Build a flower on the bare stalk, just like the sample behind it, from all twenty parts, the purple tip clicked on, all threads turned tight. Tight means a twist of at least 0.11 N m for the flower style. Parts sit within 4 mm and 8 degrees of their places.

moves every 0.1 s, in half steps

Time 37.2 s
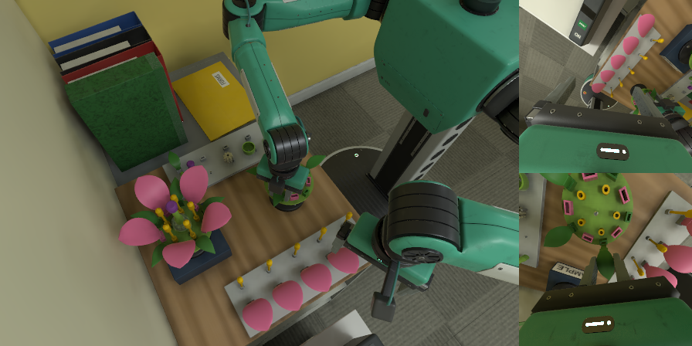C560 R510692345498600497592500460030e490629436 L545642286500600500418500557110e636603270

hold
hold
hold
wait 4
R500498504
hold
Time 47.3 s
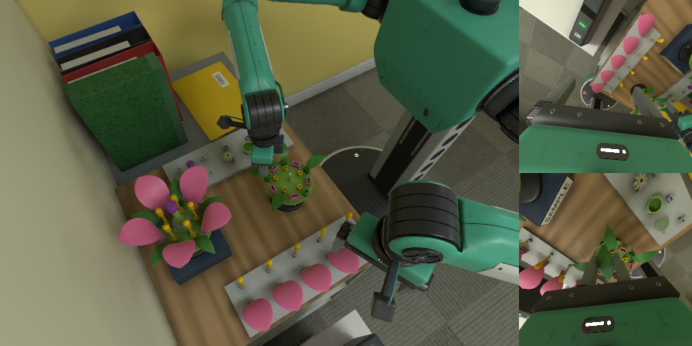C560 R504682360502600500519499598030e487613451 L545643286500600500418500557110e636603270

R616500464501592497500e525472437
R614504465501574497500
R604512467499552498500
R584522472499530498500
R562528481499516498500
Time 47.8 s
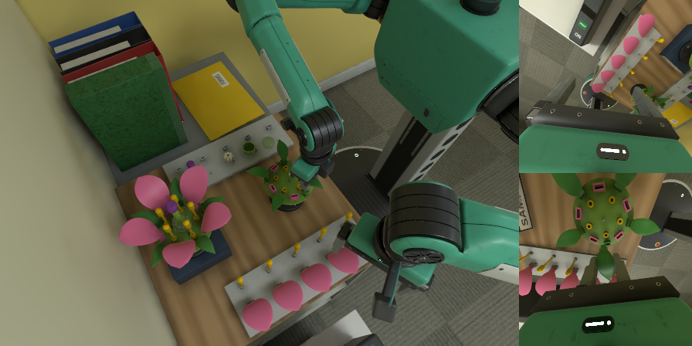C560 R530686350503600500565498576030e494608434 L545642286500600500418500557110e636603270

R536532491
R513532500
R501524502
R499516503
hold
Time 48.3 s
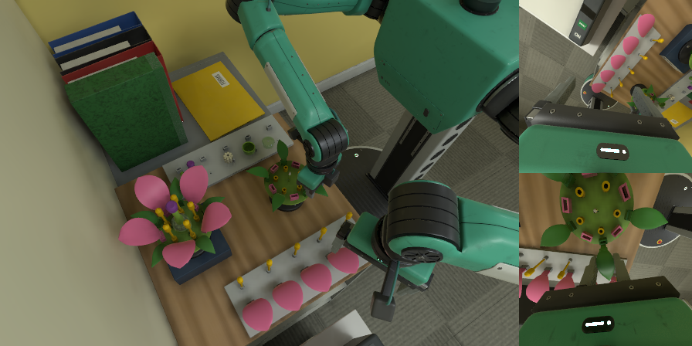C560 R533693349503600500566498575030e495611430 L545642286500600500418500557110e636603270

hold
hold
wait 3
R498498505
hold
hold
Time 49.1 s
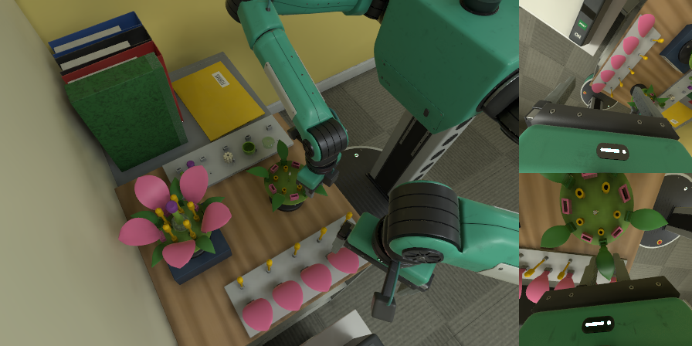C560 R533693349503600499566498575030e495612430 L545642286500600500418500557110e636603270

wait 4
R499504503500502500500
R499508503501504502500
R499510503
R501508502500500500500
R501510502
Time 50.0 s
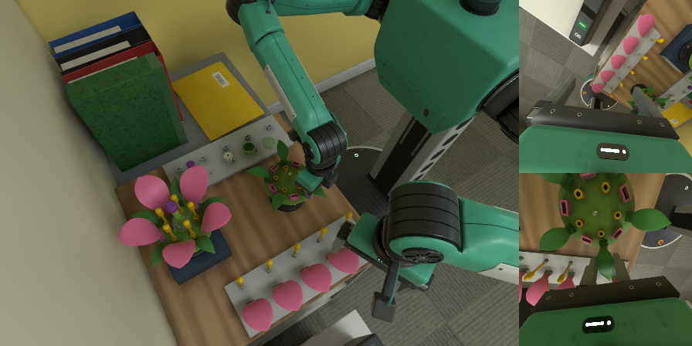C560 R532695349502600500568498574030e495612429 L545642286500600500418500557110e636603270

R501510502
R501508502
hold
hold
R501506502
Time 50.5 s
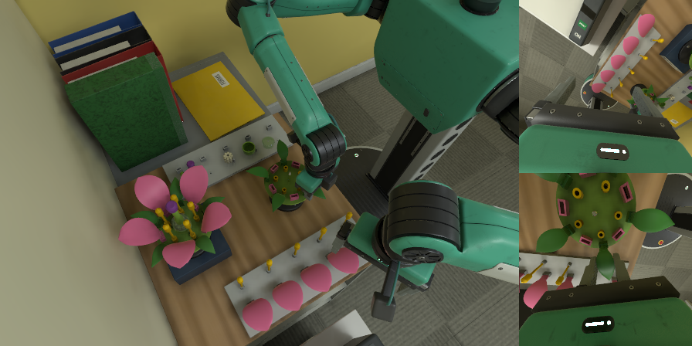C560 R532697349503600500567498574030e495613429 L545642286500600500418500557110e636603270

R501514502
R501512502
R501506502500500500510
hold
hold
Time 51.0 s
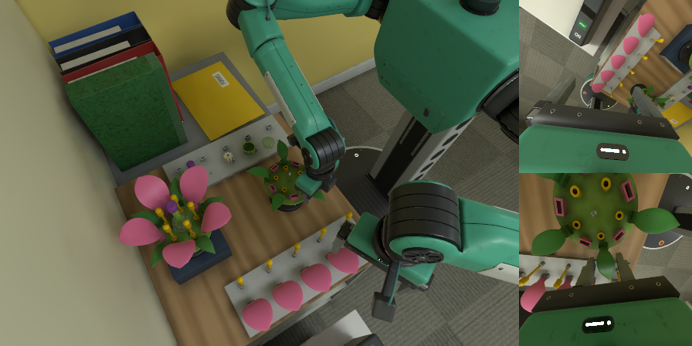C560 R533699349502600500567498574040e495615428 L545643286500600500418500557110e636603270

hold
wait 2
R502470504
R498444505
R486430518
R473432535500498500516
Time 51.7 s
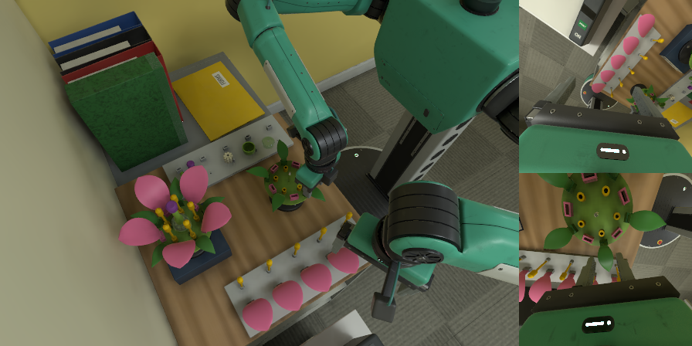C560 R531690351502600500567498574040e495610432 L545643286500600500418500557110e636603270

R447448564498494501500
R425472588499492503500
R414492597501492502500
R417508598501490502500e476506607
R418522597501490502500
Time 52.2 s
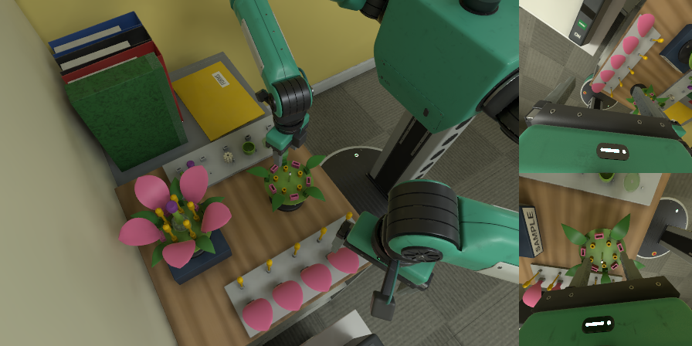C560 R513684372501600500562500579056e488607459 L545642286500600500418500557110e636603270

R419532595501492502500
R420546592501492502500
R426558585501490502500
R436572574501492502500
R449582560501494502500
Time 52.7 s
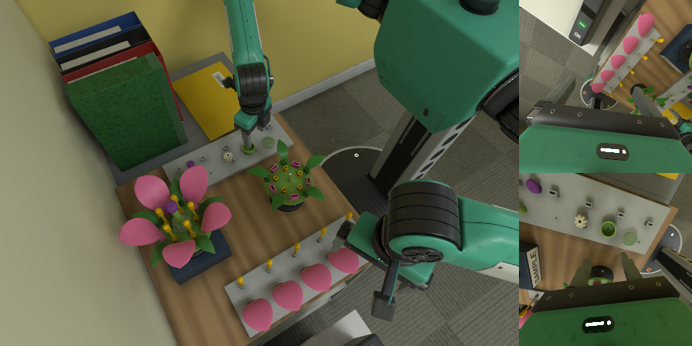C560 R492698396501600500555500583056e485617484 L545642286500600500418500557110e636603270

R468578540e497534521
R485568520
R496552506
R501538502
R501524502
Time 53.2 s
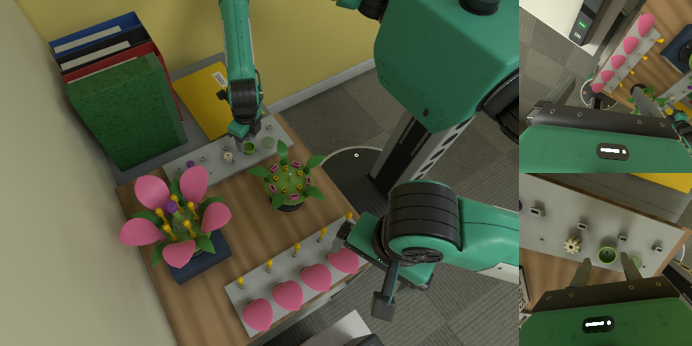C560 R488715401500600500554500584056e484625486 L545642286500600500418500557110e636603270

R501514502498500501500
hold
hold
hold
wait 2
R502500499
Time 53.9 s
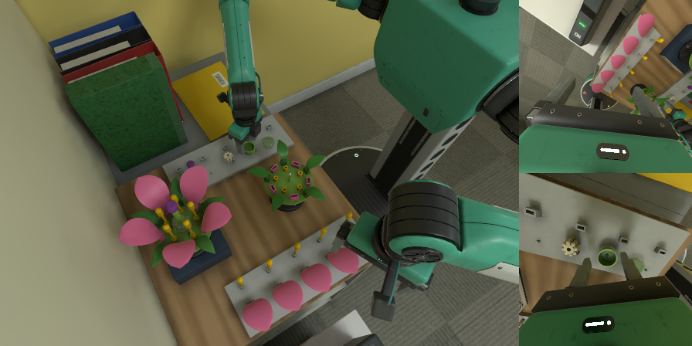C560 R488717401500600500554500584056e484626486 L545642286500600500418500557110e636603270

hold
hold
hold
R506500504
R511502504
R508508503
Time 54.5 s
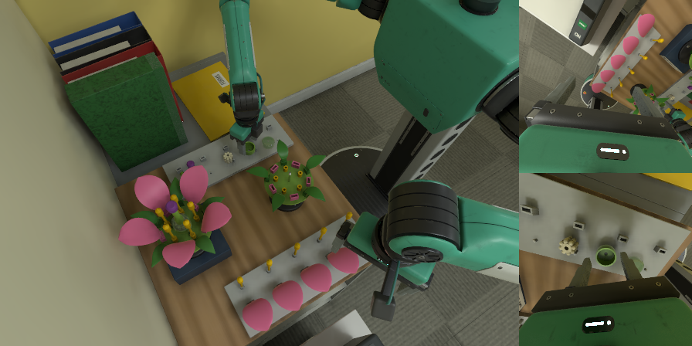C560 R489718401500600500554500584056e484626486 L545642286500600500418500557110e636603270

R504514500
R503514501
R501508502
hold
hold
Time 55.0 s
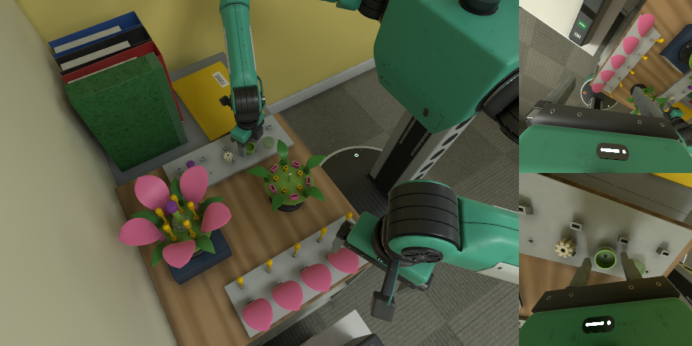C560 R489720401500600500554500584056e484628485 L545642286500600500418500557110e636603270

R501498502500500500460
R500498500500500500460
R500500500500500500460
R503500501500500500490
R503498501500500500490
R503498501500500500490
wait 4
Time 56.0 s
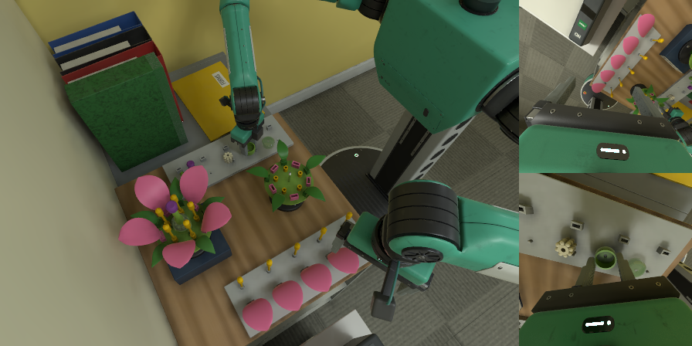C560 R489720401500600500554500584040e484628485 L545642286500600500418500557110e636603270

R501474502500498500500
R501446502
R501414502500494500500e507456510
R505396497500486500500
R520392477503478501500
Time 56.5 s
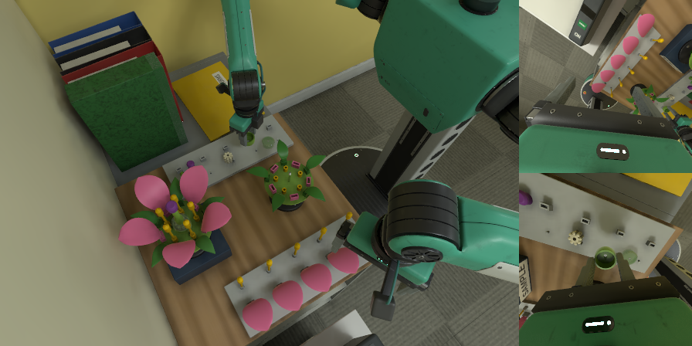C560 R489704400500600499549501587040e485619488 L545642286500600500418500557110e636603270

R536402456503474501500
R553418434502474499500
R564434422501474497500e504464416
R569452413500472500500
R571466412500472500500
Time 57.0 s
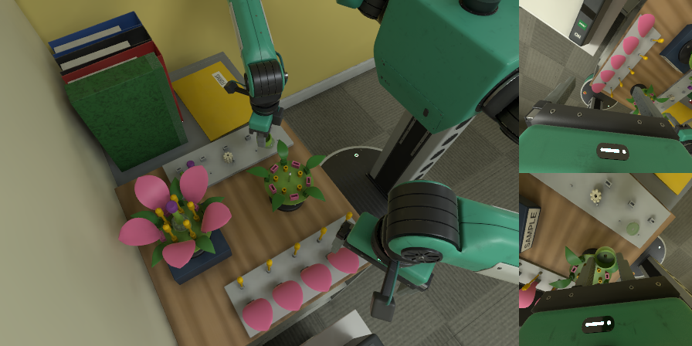C560 R503684382500600501526499597040e486608470 L545643286500600500418500557110e636603270

R568478416500478500500
R563488423498484501500
R551498440497492499500
R537506457499496498500
R519518480
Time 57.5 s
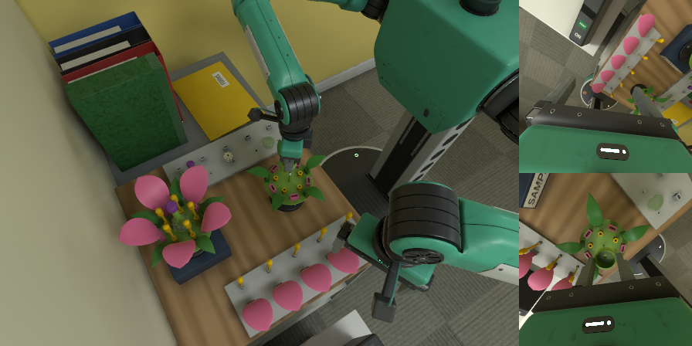C560 R518681363500600502513498599040e490607448 L545643286500600500418500557110e636603270

R506526495
R501522502
R500512504
R500504504
hold
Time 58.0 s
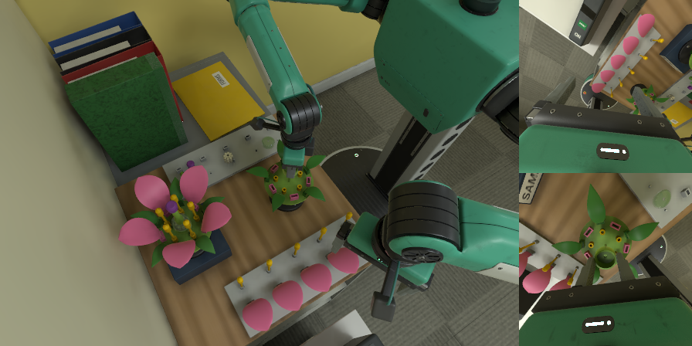C560 R518686362500600501513499599040e489610446 L545642286500600500418500557110e636603270

R501500502
hold
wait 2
R500498504 L502498504
hold
hold
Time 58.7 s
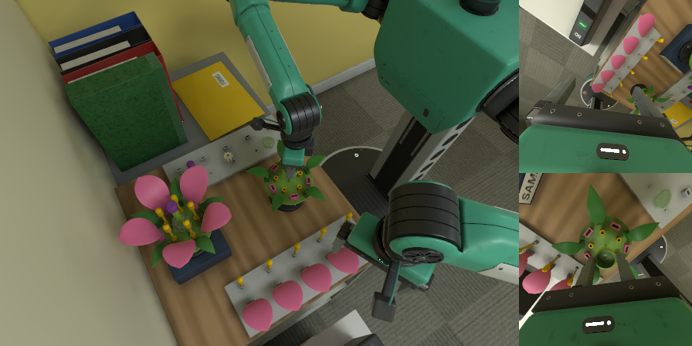C560 R518686362500600501513499599040e489610446 L545643286500600500418500557110e636603270

R502498504
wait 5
R502502504
R502506504
R502508504e499502498
R501508502e499502498
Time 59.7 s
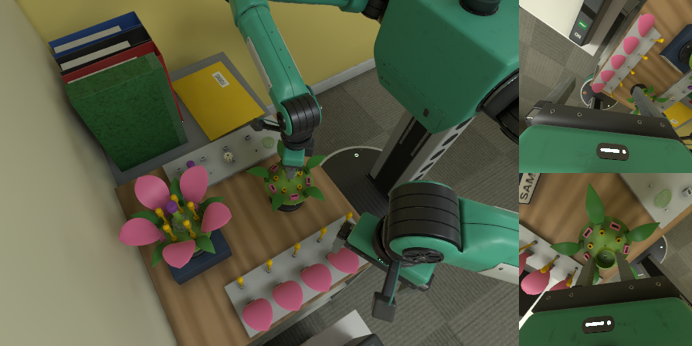C560 R518688363500600501513499599040e489610446 L545642286500600500418500557110e636603270

R501510502e499504498
R502510504
R502506504
hold
R499498503
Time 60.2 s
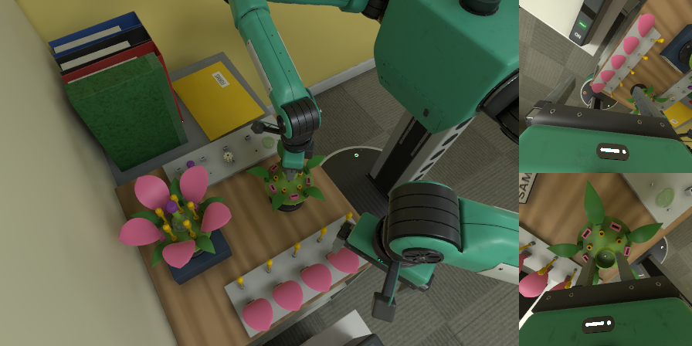C560 R518690363500600502513499599040e489611446 L545643286500600500418500557110e636603270

hold
R501500502
R501516502
R502534504
R502542504
R502542504
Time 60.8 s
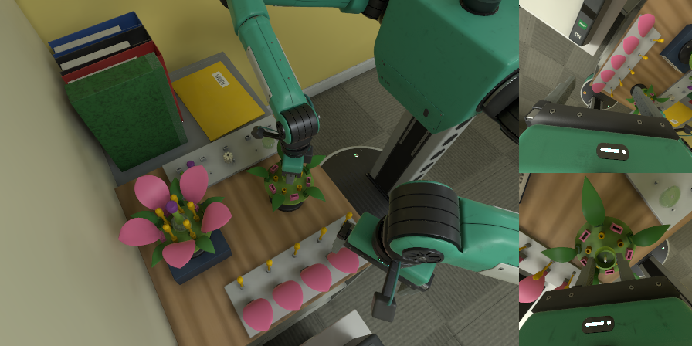C560 R518696363500600502513498599040e489614445 L545643286500600500418500557110e636603270

R501530502
R501518502497500499500
hold
R502502504500500500510
R501500502500500500508
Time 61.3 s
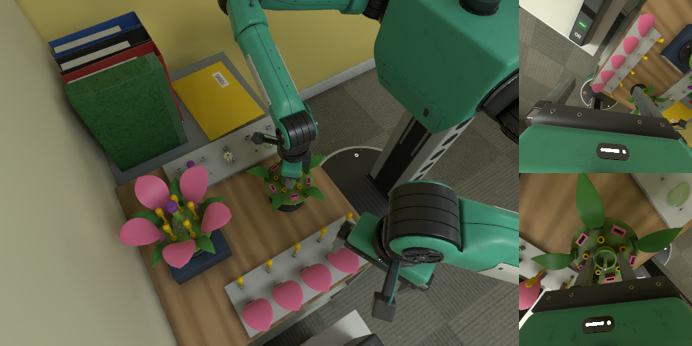C560 R518701363500600501513499599050e488617444 L545643286500600500418500557110e636603270

hold
hold
hold
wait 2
R496474506
R487450511500502500500
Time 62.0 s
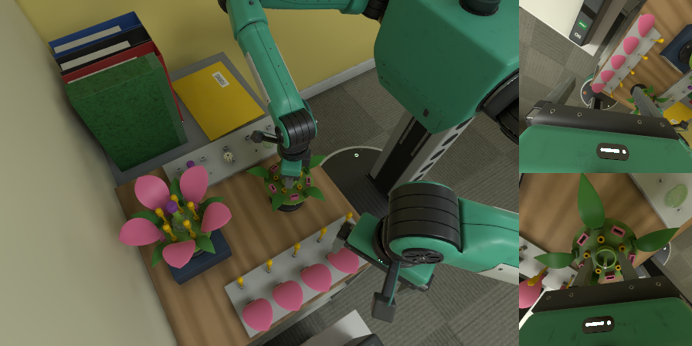C560 R517698363500600501513499599048e488617445 L545643286500600500418500557110e636603270

R464436526500506500500
R437436544500512500495
R414454557500516500500
R404478564500520500500e490496576
R403502565500522500500e491504573
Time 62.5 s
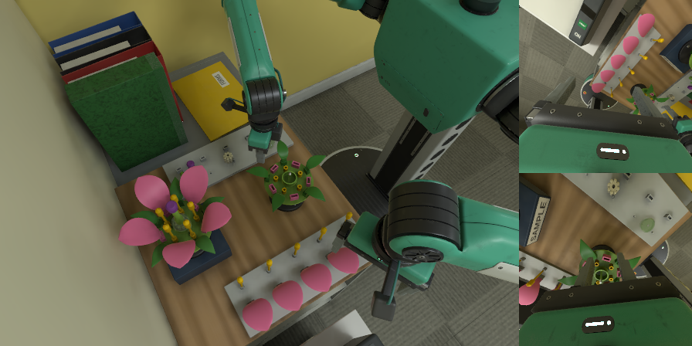C560 R498687376501600500527499596043e486611463 L545642286500600500418500557110e636603270

R402520563499522503500
R407538561499522503500
R414554557500522500500
R432566547500516500500
R450574535501512502500
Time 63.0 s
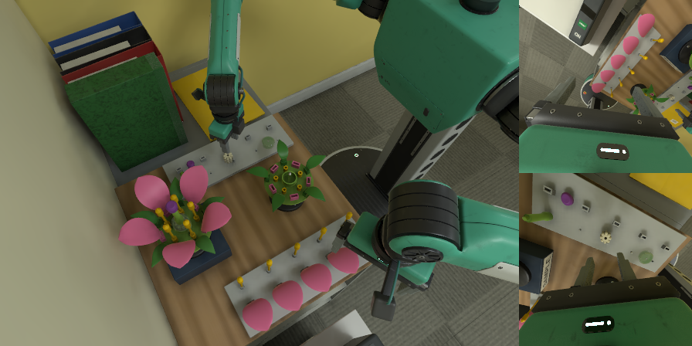C560 R475701390501600500544500590043e484618478 L545642286500600500418500557110e636603270

R472568520501508502500
R487558511
R495544504
R501532502498500501500
R503520501e499504489
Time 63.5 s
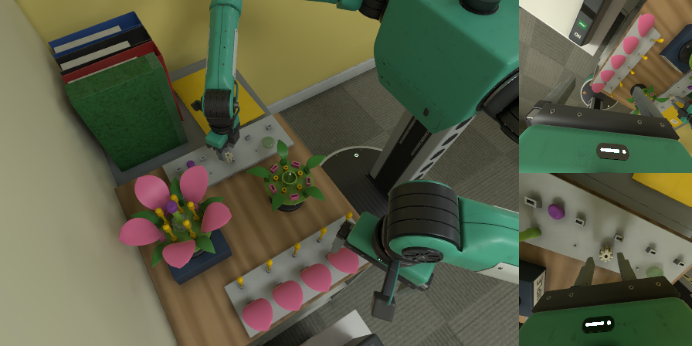C560 R472714392500600500546500589043e483626478 L545643286500600500418500557110e636603270

R503512501e499504489
hold
hold
hold
hold
R504508503
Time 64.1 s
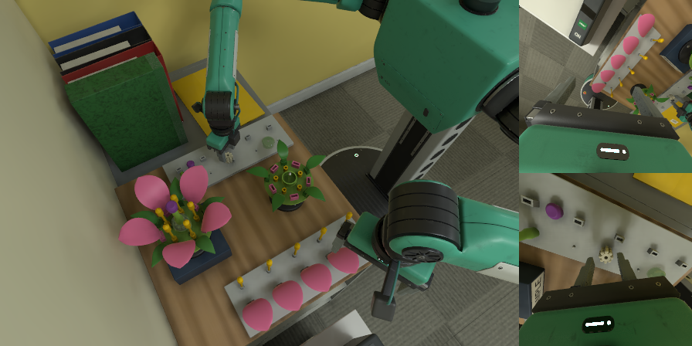C560 R472715392500600500546500589043e483626477 L545642286500600500418500557110e636603270

R505518502
R504520503
R503514501
R503506501
R501500502
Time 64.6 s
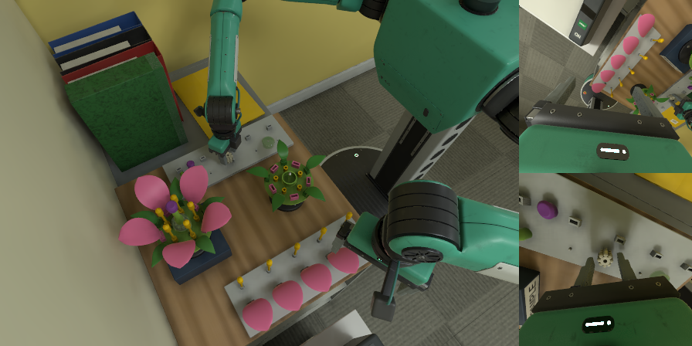C560 R473719392500600500546500589043e483628477 L545643286500600500418500557110e636603270

hold
R501498502500500500460
R501498502500500500460
R501498502500500500464
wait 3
R503474501
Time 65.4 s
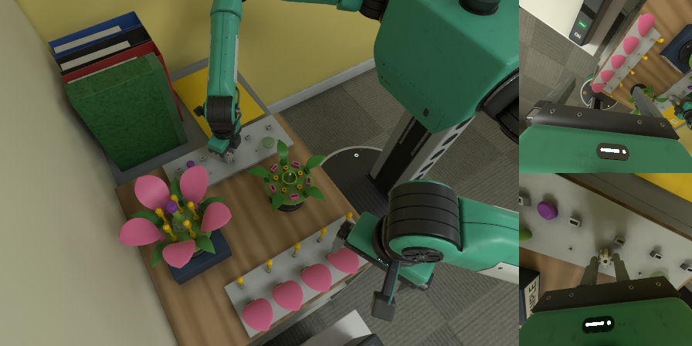C560 R473719392500600500546500589029e483628477 L545642286500600500418500557110e636603270

R506446499
R518416491500494500500
R531400482500488500500e506450495
R548396470500484500500
R563406460503480501500
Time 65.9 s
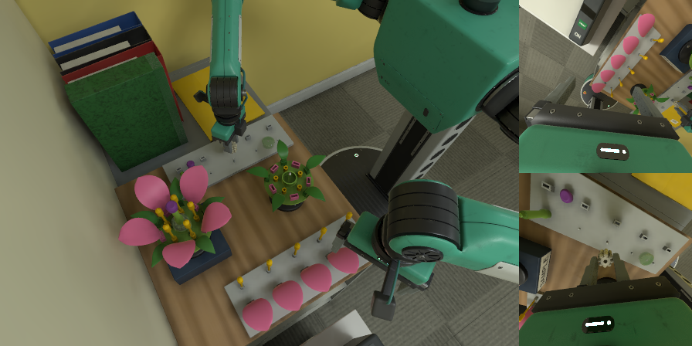C560 R479698388500600499539501592029e484617477 L545642286500600500418500557110e636603270

R576420454502478499500
R586434447502478499500
R593448444500478500500
R595460440500478500500e514470424
R595474443500482500500
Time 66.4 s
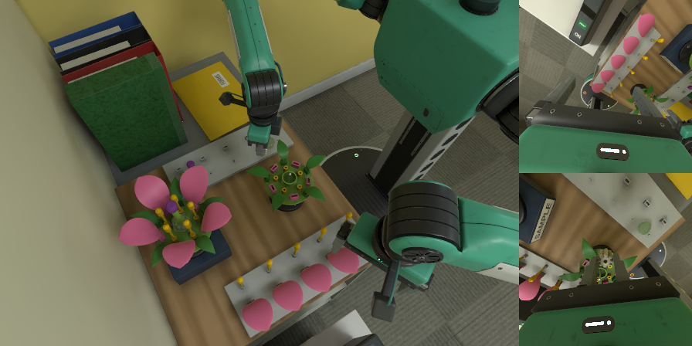C560 R502681373499600501519499598029e487608462 L545643286500600500418500557110e636603270

R587486446500488500500
R568498458499494498500
R549508472499496498500
R527518487
R510524497
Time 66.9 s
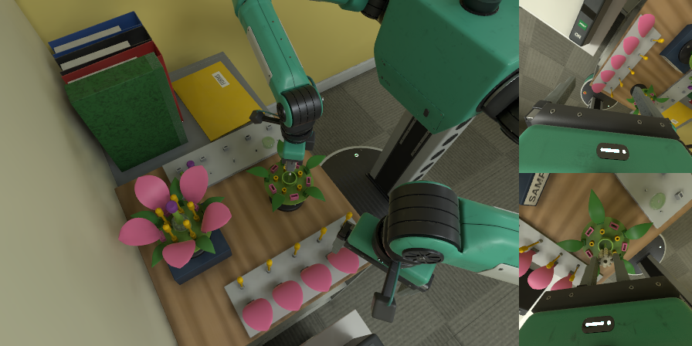C560 R518682363499600501513499599029e490606447 L545643286500600500418500557110e636603270

R501520502
R499514503
hold
hold
R502498504
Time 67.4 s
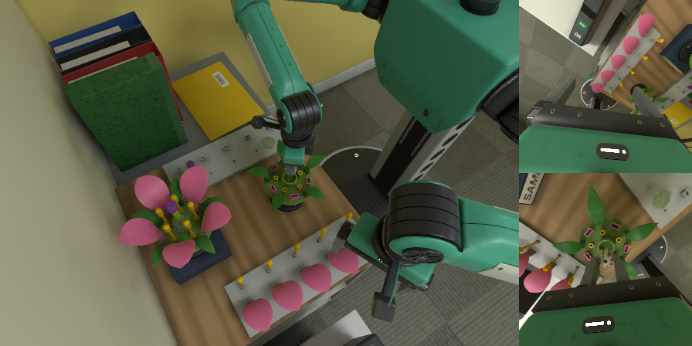C560 R518685362499600501513499599029e490608446 L545643286500600500418500557110e636603270

hold
hold
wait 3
R499502503
R500508504
R502510504
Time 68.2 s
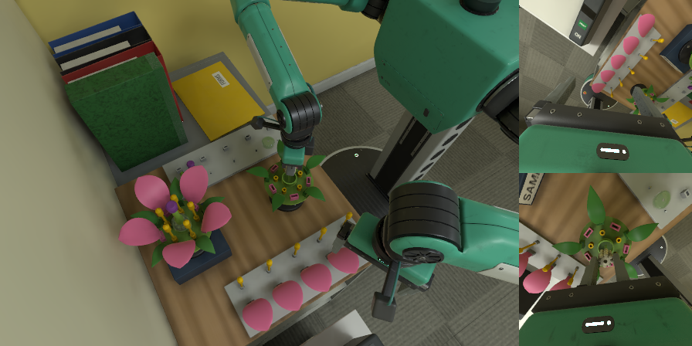C560 R518686363499600501513499599029e490609446 L545643286500600500418500557110e636603270

R502508504
R502508504
R502510504499500498500
R501506502
hold
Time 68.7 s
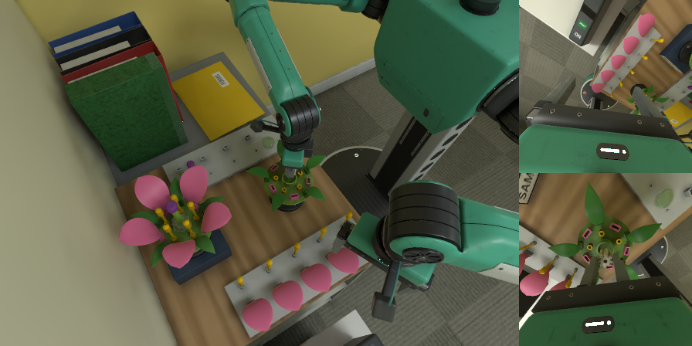C560 R518689363500600501513499599029e489611446 L545643286500600500418500557110e636603270

hold
hold
R502516504
R502532504
R501540502
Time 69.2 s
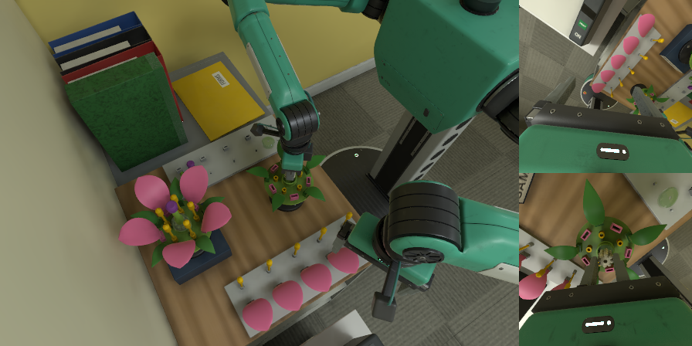C560 R518694363500600501513499599029e489612446 L545643286500600500418500557110e636603270

R501538502
R501528502
R501514502
R502506504
R502502504500500500510
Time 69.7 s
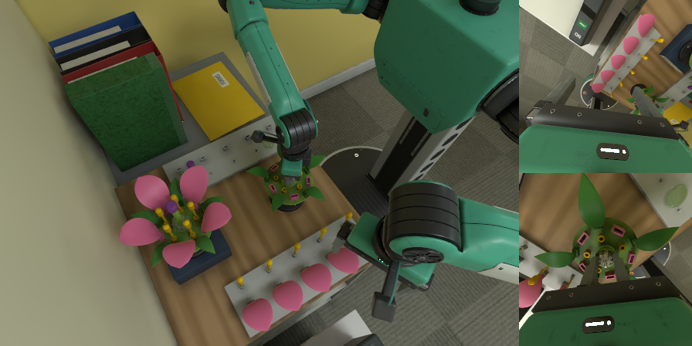C560 R518699363500600501513499599029e488616444 L545643286500600500418500557110e636603270

R499500503500500500509
hold
R502498504
hold
hold
hold
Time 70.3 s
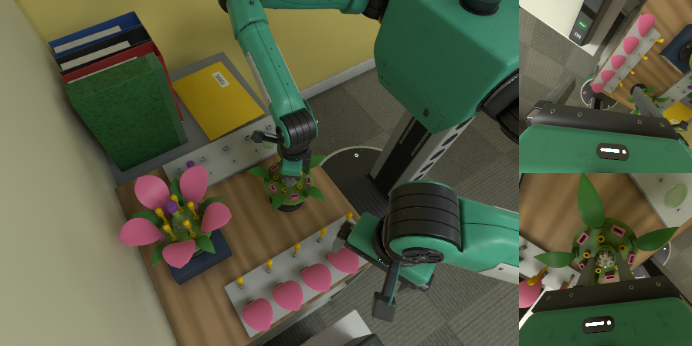C560 R518699363500600501513499599038e488616444 L545643286500600500418500557110e636603270

R499472503500498500500
R499448507500494500500
R493436528498482501500
R484438554498466501516
R473456586500442500500e488482590
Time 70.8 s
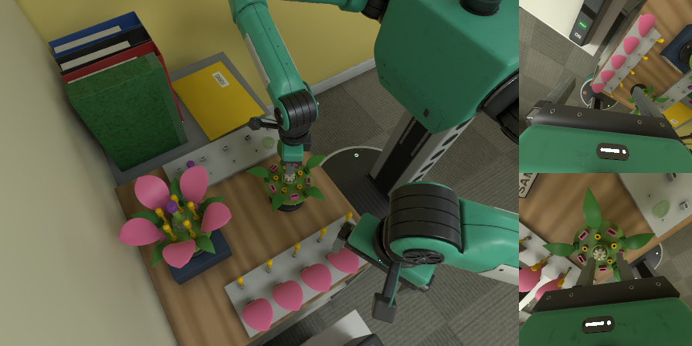C560 R516687368500600500499500600050e488610453 L545643286500600500418500557110e636603270

R466480612501422502500
R464504622500412500500
R465524619500410500500
R467546610500410500500e500538614
R471562596501414502500
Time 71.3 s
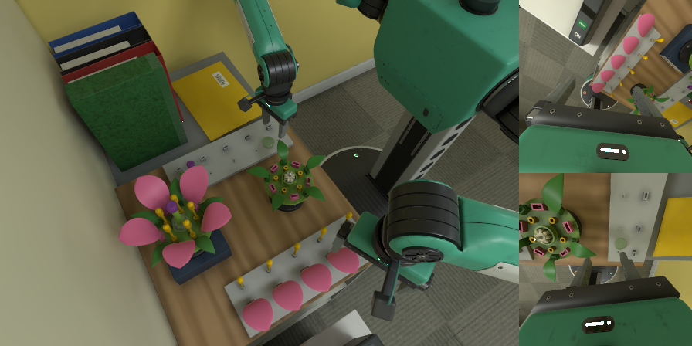C560 R507690398500600499428500569054e486615486 L545642286500600500418500557110e636603270

R481578567501428502500
R492586537502444499500
R496580515502466499500
R500568504500482500500
R503552501e495522489
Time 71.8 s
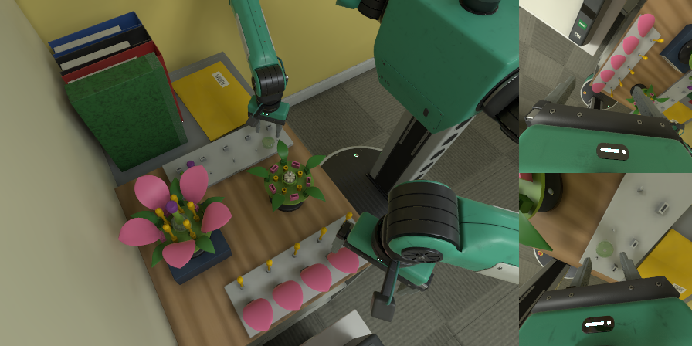C560 R504712408501600500405500531054e485628493 L545643286500600500418500557110e636603270

R503538501
R503524501
R501514502
R500506500
hold
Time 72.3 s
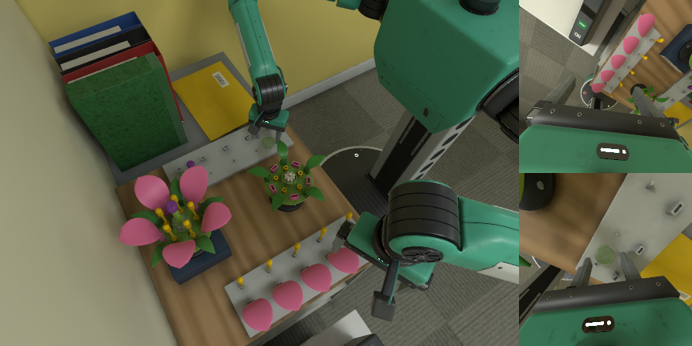C560 R504718408500600500405500530054e485630492 L545642286500600500418500557110e636603270

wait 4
R503498501
hold
hold
hold
R501506502
R501514502
R501516502
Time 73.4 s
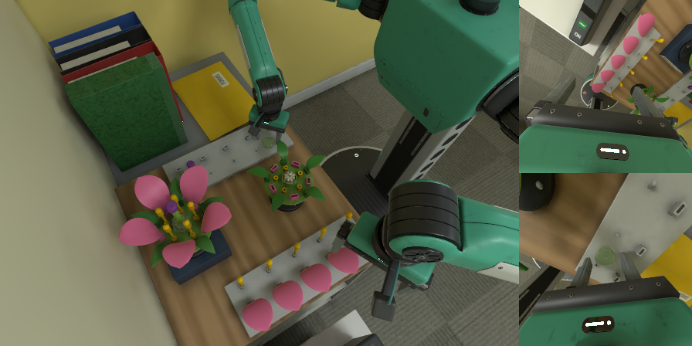C560 R505720408500600500405500530054e484631491 L545642286500600500418500557110e636603270

R501514502
R503510501
R503506501
R501502502
hold
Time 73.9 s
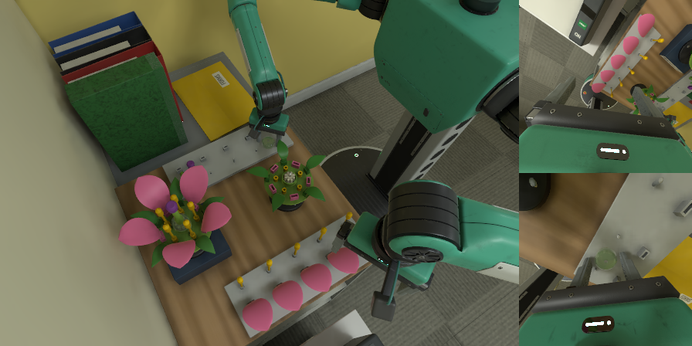C560 R505723408500600500405500530054e484633491 L545642286500600500418500557110e636603270

R501500502500500500460
R501498502500500500460
R501498502500500500460
R501498502498500501490
R503500501498500501490
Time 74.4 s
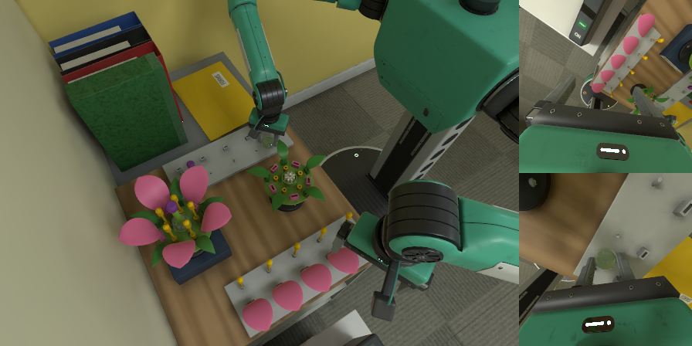C560 R505723408500600500405500530041e484633491 L545643286500600500418500557110e636603270

R503498501500500500490
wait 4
R501500502
hold
hold
hold
R501472502
